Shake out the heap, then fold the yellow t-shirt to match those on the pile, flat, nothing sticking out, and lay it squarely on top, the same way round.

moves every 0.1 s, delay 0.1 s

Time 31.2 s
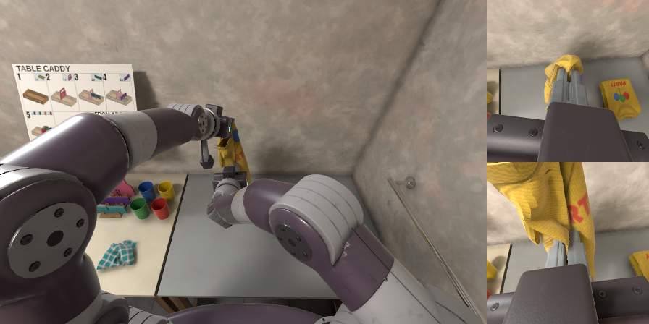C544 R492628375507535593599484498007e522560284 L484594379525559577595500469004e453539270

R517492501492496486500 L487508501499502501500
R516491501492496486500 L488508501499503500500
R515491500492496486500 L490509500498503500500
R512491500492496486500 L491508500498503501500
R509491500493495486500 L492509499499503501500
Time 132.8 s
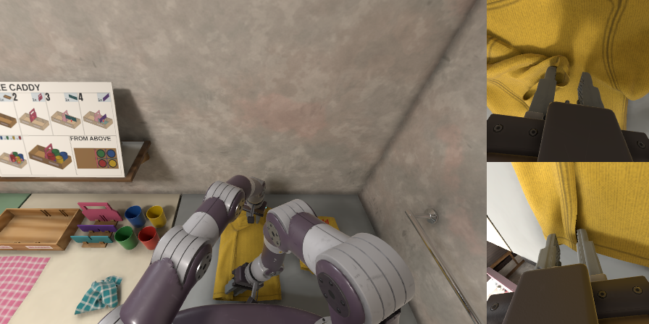C544 R486716307443582489582557499029e524599304 L510716376500600500593500463035e486613328

R522474505501500496503 L501471496500498500500
R528477508501500494500 L494475497499496500500
R532481512501500493500 L487481497499495500500
R536484515501500492500 L481485496500495500500
R538486518502500491505 L478486496500495500504
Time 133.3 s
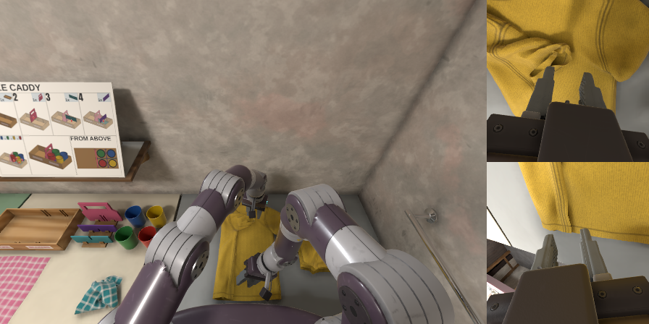C544 R498705311449586491586551500032e531588305 L508705375500600500594500467035e485603328

R538487521502501491500 L474487496500495500500
R538488523502501491500 L472489496500495500503
R536490525501501491500 L472490496500495500500
R533491526501500491504 L473491496499495501500
R528493527502500490500 L475492496499495501500
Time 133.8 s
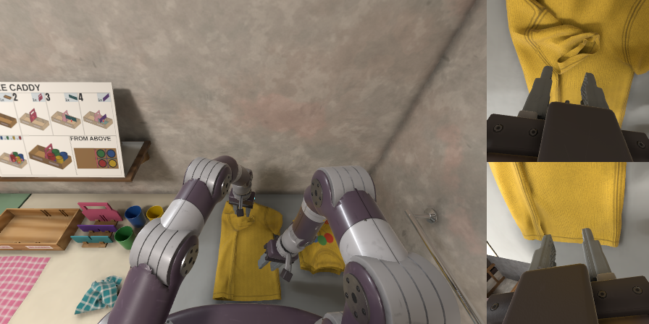C544 R520698324464593495593536500041e543577310 L494699373500600501597500477040e476591328

R523495527502501491500 L477493495500495500500
R519496528502501491500 L480492494500495500500
R517496531502500491500 L481492494500494500500
R514496532501500491500 L483493494500494500500
R514497535501500491500 L483493493500495500500
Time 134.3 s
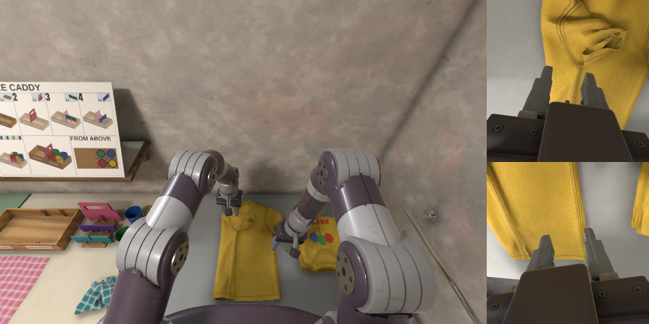C544 R531696339478598497598522500041e544574318 L483695371500600501599500487040e469585327

R513497538502500491500 L484493493500495501500
R511497539502500491500 L485494493499495501500
R509497541501500491500 L486495492499495500500
R508498542501501492500 L486496491500495500500
R505499535502501493500 L488496493500496500500
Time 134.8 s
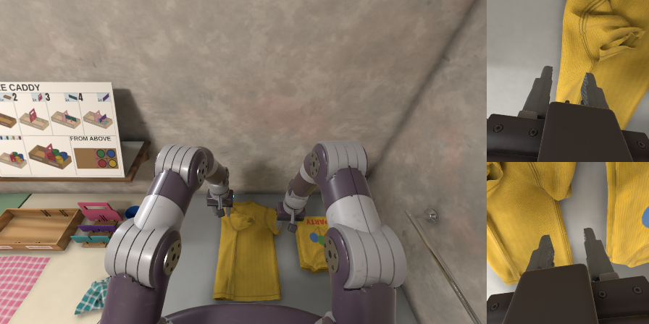C544 R537694360494600499600506500041e542579325 L475692368500600500600500496040e465580325

R502499525502500495500 L492497495500497500500
R500499513501500497500 L496498497
hold
R500499499
hold
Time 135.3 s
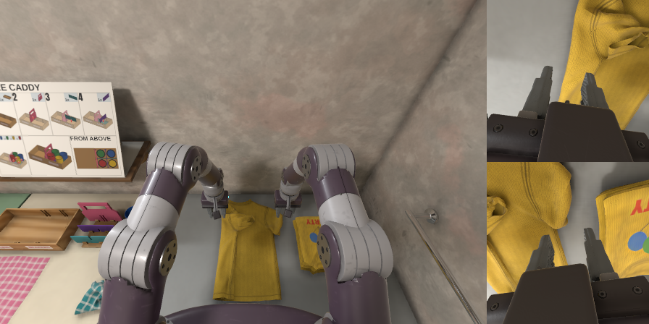C544 R538694370500600500600500499041e541582327 L472692366500600501600500500040e464579324

L501499498
R500500501 L505499491499500500500
R501501503 L511500482499500499500
R503503505500501500500 L519500473498500498500
R503504507 L525501466498500498500
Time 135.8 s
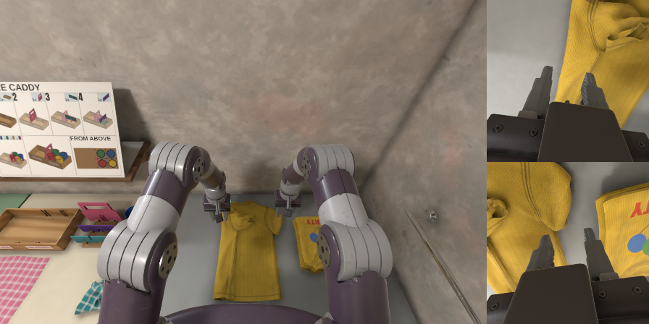C544 R539695371500600500600500499041e542583328 L477692359501600499600499499040e467577322

R503506508500501500500 L527502463498500498500
R503506508500502500500 L527503463497500497500
R503506507 L527504464497500497500
R502506507501501500500 L527505465497500497500
R502507506501501500500 L528506465497500497500
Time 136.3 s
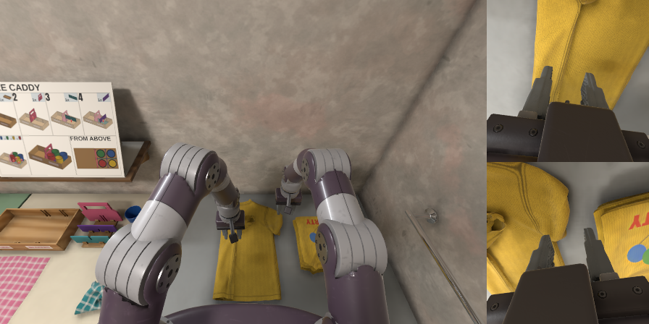C544 R540699376500600500600500497041e543588330 L491694341505600495600495500040e476574316

R502508506500502500500 L528506466497501497500
R501508505 L528507467497501497500
R501508505501501500500 L528508468497500497500
R500508505501501500500 L528511469497500498500
R500509504 L528513470498500498500
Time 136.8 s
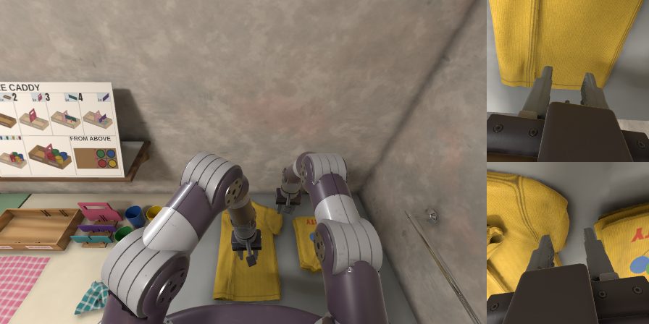C544 R541703379500600500600500494041e543593332 L504698326508599491600492500040e484575311

R500510504500501500500 L528517471498500498500
R500511504500502500500 L529520471498500498500
R500511504 L529522472498501498500
R500511503501501500500 L528523474498501498500
R500510501 L523520479498500498500
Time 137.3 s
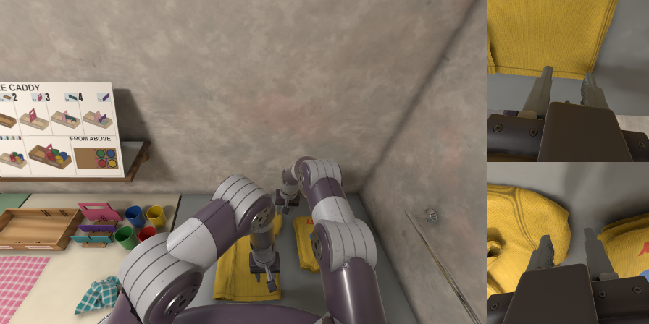C544 R541709381500600499600500492041e543600334 L518708311510599487599490499040e497584305

R499507501 L517514485
R499503500 L509507492
R499500499500501500500
R499499499
hold
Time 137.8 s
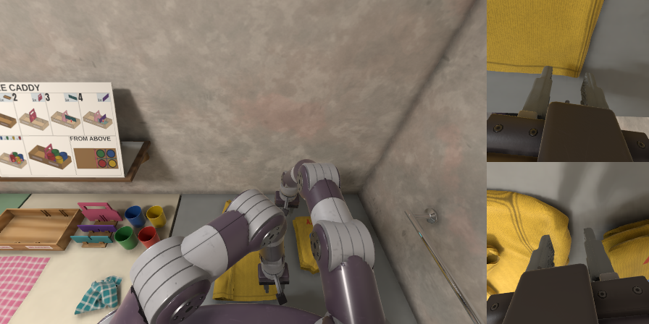C544 R541712382500600500600500491041e543603335 L524714306511598486599489500040e502590301

hold
R500501499 L503501499
R500504499 L507503499500500499500
R499508498 L510505499
R499511498 L510508499
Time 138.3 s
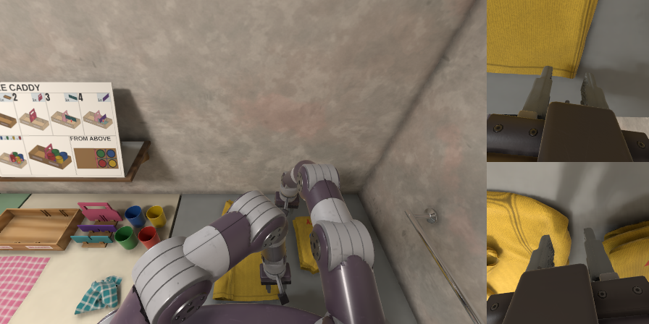C544 R541714382500600500600500491041e543605335 L527715306512598486599488500040e504592301

R499513499 L507510499
R500513499 L503511499
R499510500 L500510499
R499508499 L499508499500500499500
L500504499
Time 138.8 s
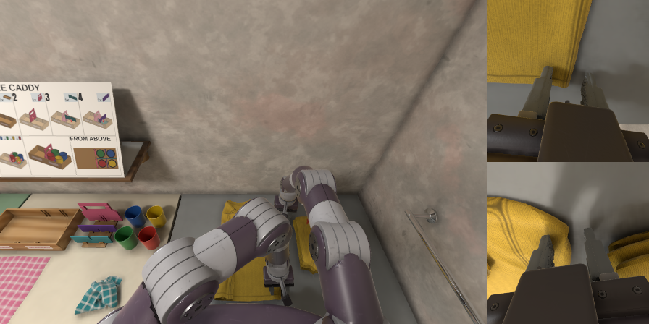C544 R541720382500600500600500491041e543611336 L529721306512598486599488500040e505598301

hold
hold
L499499499
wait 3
R498499499
hold
hold
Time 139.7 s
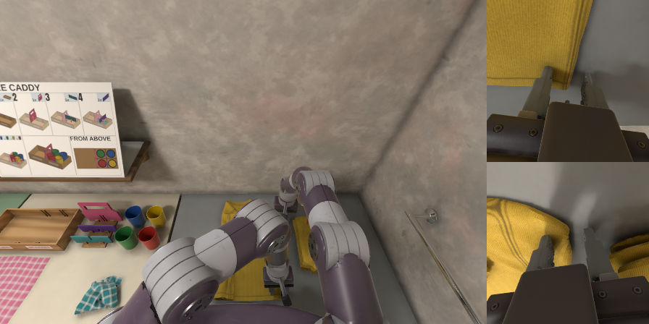C544 R541721382500600500600500491041e543611336 L529721306513598486599487500040e505598301

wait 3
L499500499
R500500499 L499501499
R500502499 L499502499
R499502499 L500502499
R499502499 L500502499
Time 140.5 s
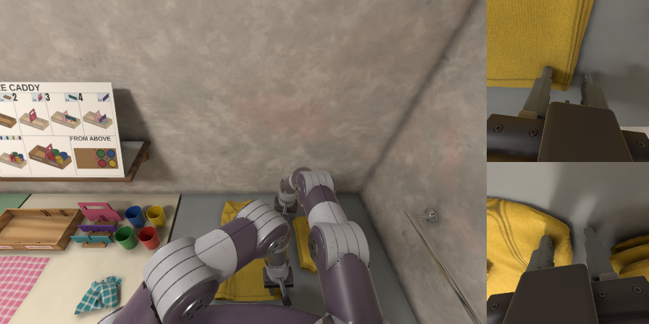C544 R541722382500600500600500491041e543612336 L529722306513598486599487500040e506599301

R499502499 L500502498
R499501499500500499493 L499502498500500500495
R498500499 L498502499
R497500499500500500486 L497502499500500500493
R497499500 L497502499
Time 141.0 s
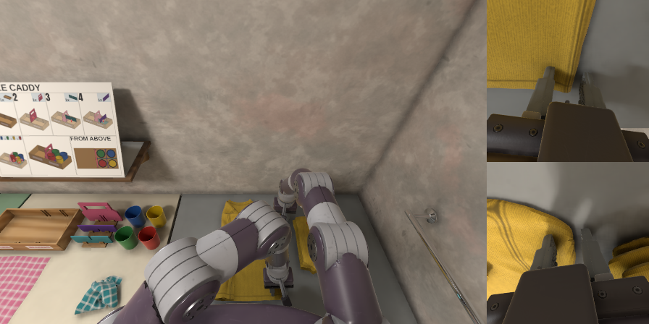C544 R541723382500600500600500491027e543613336 L529723306512598486599488500028e506600301

R497499500501500500494 L497501499500500499493
R497499500 L496501499
R497500499500500500492 L496502499500500500493
R497501499 L496502499
R497501499500500500495 L497502499500500500495
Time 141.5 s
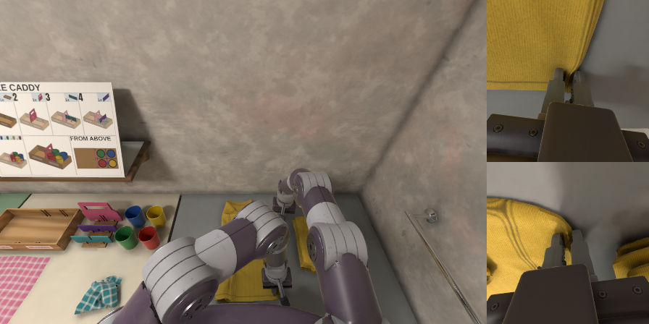C544 R540723382500600500600500491013e542613336 L528723306512598486599487499013e505600302

R496501499 L496502499
R497501499500500500495 L496502499500500500495
R497502499 L496502499
hold
R498502499 L497502499
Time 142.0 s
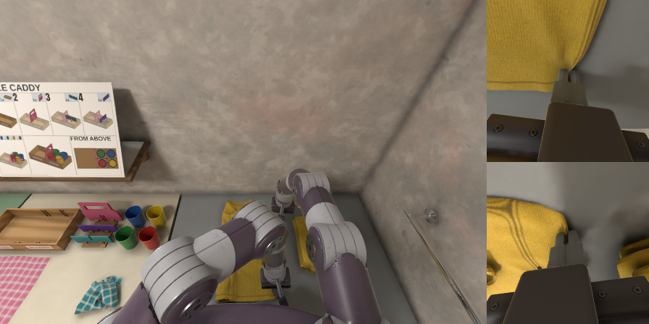C544 R538723383500600500600500491004e541613337 L527723306513598486599487499002e504600302

hold
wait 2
R498497499 L497499499500500499500
R496491499 L496495499500500497500
R493484499500499499500 L495490499499500494500
R490479499 L494487499500500493500
